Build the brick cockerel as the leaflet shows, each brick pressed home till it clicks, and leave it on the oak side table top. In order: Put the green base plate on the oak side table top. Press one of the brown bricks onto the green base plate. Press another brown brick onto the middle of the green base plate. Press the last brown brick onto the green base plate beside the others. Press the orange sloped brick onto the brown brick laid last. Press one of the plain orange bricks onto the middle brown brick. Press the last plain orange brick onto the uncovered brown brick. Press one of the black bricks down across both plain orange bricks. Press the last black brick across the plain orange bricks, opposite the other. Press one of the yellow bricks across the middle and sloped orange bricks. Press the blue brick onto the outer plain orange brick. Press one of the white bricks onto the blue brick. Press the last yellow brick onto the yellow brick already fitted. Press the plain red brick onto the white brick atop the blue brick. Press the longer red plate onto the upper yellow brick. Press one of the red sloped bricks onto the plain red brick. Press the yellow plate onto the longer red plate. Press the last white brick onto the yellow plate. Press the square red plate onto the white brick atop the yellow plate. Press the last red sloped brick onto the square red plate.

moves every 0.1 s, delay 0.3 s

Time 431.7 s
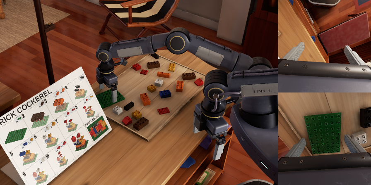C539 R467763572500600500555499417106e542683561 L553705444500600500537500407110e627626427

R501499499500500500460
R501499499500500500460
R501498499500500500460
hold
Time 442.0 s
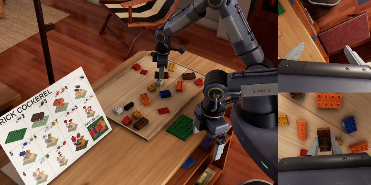C539 R530754595500600500491500400031e578639572 L553705444500600500537500407110e627626427

R512502446500512500500
R512502445499512500500
R512503444499513500500
R512503444500513500500
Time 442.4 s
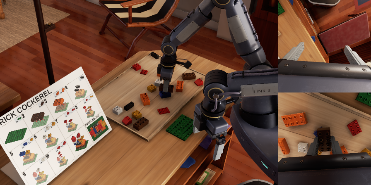C539 R535755572500600500474500403031e581634564 L553705444500600500537500407110e627626427

R512504446500512500500e495498480
R512505446499512500500
R511506447499513500500
R511507447500513500500
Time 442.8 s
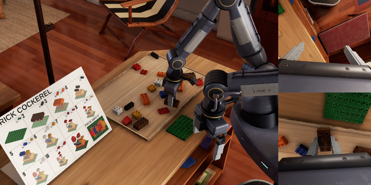C539 R539756548500600500457500410031e580631555 L553705444500600500537500407110e627626427

R510510456500510500500
R508512467499507500500
R505508483499504500500
hold
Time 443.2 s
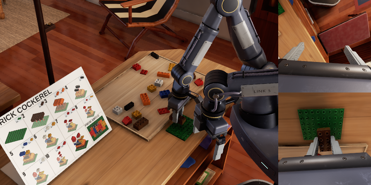C539 R543760526500600501441500419031e577631543 L553705444500600500537500407110e627626427

hold
hold
hold
hold
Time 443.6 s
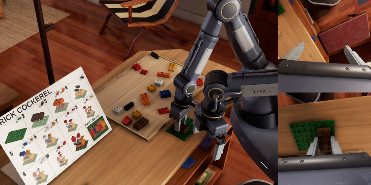C539 R545763520500600500437500422031e574633535 L553705444500600500537500407110e627626427

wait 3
R500503501
R500506501
R500507501
R501506500
R501506500
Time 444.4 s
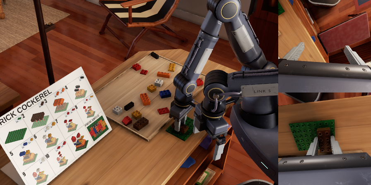C539 R545763520500600500437500422031e573633536 L553705444500600500537500407110e627626427

R501508500
R501511500
R501515500
hold
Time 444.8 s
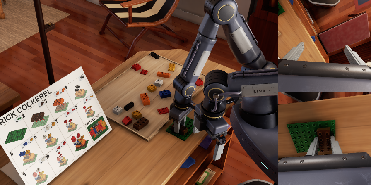C539 R545766520500600500438500422031e571635535 L553705444500600500537500407110e627626427

hold
R501506500
R501500501500500500510
R501499500
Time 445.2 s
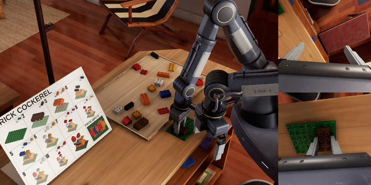C539 R545767520500600500438500422031e570635534 L553705444500600500537500407110e626626427

hold
hold
hold
hold
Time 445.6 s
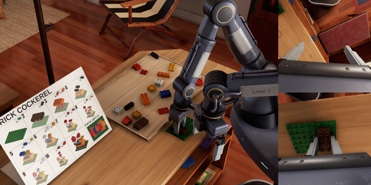C539 R544767520500600500438500422031e570635534 L553706444500600500537500407110e627627427

R501497500
R501488500
R499480501500500500506
R489477502500501500500
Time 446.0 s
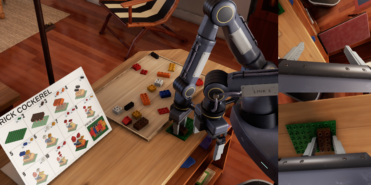C539 R545767520500600500438500422042e570635534 L553705444500600500537500407110e627626427

R476479504500502500510
R464485507500502500500
R457491509500502500511
R454495509500503500500
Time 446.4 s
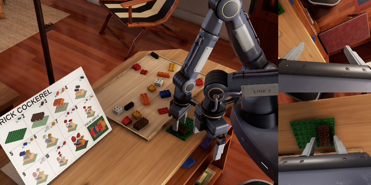C539 R543760521500600500437500422048e575632537 L553705444500600500537500407110e627626427

R454497509500503500506
R455500509500503500500
R457503508500503501500
R465508506500502501500
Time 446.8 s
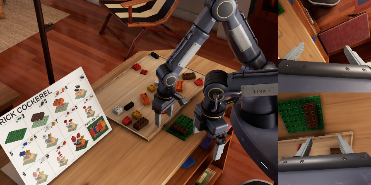C539 R525755524500600500434500425069e571635539 L553705444500600500537500407110e627626427

R477512504
R489508502500501501500
hold
R501499500
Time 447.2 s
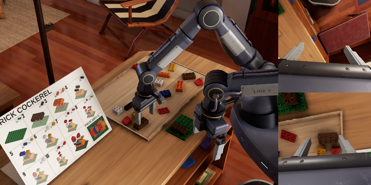C539 R507757527500600500431500427075e561642539 L553705444500600500537500407110e627626427

hold
R501501500
R502506500
R502511500
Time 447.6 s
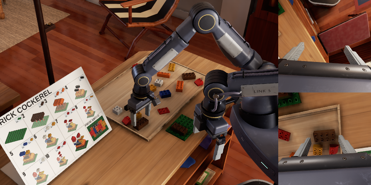C539 R504759528500600500431500428075e559645538 L553705444500600500537500407110e627626427

R501514499
R501513499
R501508500
hold
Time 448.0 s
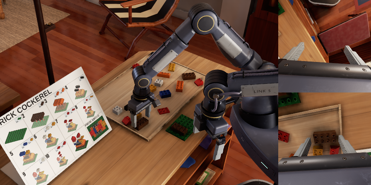C539 R504761528500600500431500428075e558646538 L553705444500600500537500407110e627626427

hold
R501499500500500500460
R501499500500500500460
R501499499500500500460
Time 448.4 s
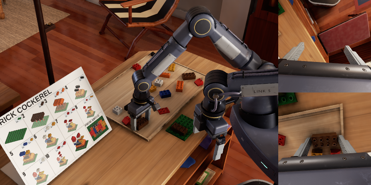C539 R504766528500600500431500428075e556648537 L553705444500600500537500407110e627626427

hold
R501499500500500500460
R501499500500500500490
R501497500500500500490
R501486500500500500490
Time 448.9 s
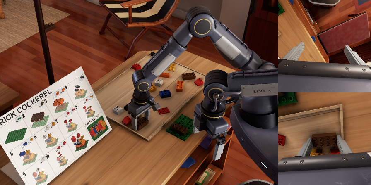C539 R504766528500600500431500428063e556648537 L553705444500600500537500407110e627626427

R502476500500499500500
R506475499500493500500
R512483499501487500500
R516489499501483500500
R518492500500481500500
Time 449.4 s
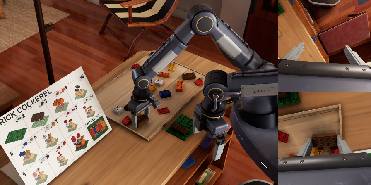C539 R504761528500600500431500427063e558645538 L553705444500600500537500407110e627626427

R519495500500480500500
R520496499500481500500
R520497499500481500500
R520497499500480499500
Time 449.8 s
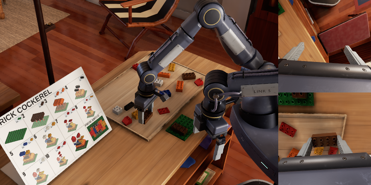C539 R510756528500600500450500414063e564641541 L553705444500600500537500407110e627626427

R519498499500481499500
R519498500500481500500
R520499499500481500500
R521499499500481500500
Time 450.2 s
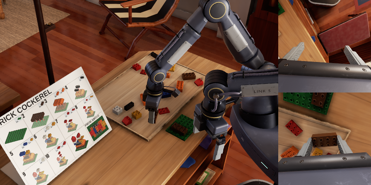C539 R518755528500600500477500403063e568637544 L553705444500600500537500407110e627626427

R520499499500481500500
R519499500500481500500
R520499500500480500500
R520499499500481500500
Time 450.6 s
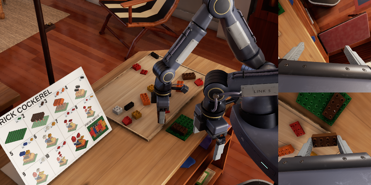C539 R526754527500600500505500400063e572635547 L553705444500600500537500407110e627626427

R520500499500481500500
R519501499500481500500
R520501499500480500500
R520502499500481500500
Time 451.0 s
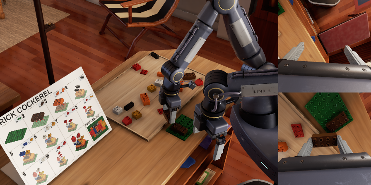C539 R533754527500600500530500405063e576633550 L553705444500600500537500407110e627626427

R520503500500481500500
R519504499500481500500
R517507499500483500500
R514510500500487500500
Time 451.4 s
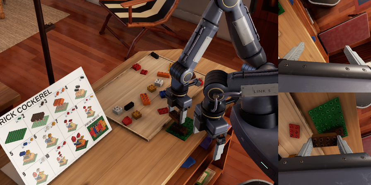C539 R542755527500600500559500419063e579632552 L553705444500600500537500407110e627626427

R508507500500493500500
hold
hold
R501502500500500500500
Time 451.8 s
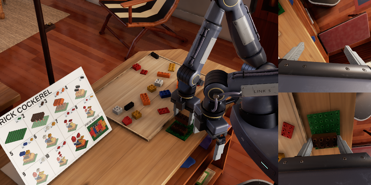C539 R549758526500600500577500436063e579632552 L553705444500600500537500407110e627626427

R501505500500499500500
R501508500
R501509500
R501509499e489506498
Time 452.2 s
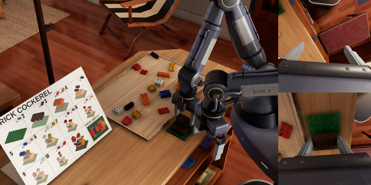C539 R550759526500600500578500437063e578632552 L553705444500600500537500407110e627626427

R500508499
R500506499
R500505500
R501506500
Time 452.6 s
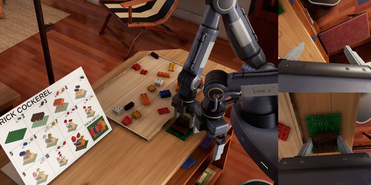C539 R550763526500600500579500438063e574634551 L553705444500600500537500407110e627626427

R501508500
R501512500
R501514500
R501513500
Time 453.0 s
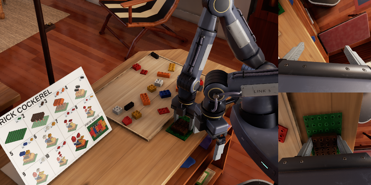C539 R549766526500600500579500438063e571635550 L553705444500600500537500407110e627626427

hold
hold
R501506500
R501500500500500500511
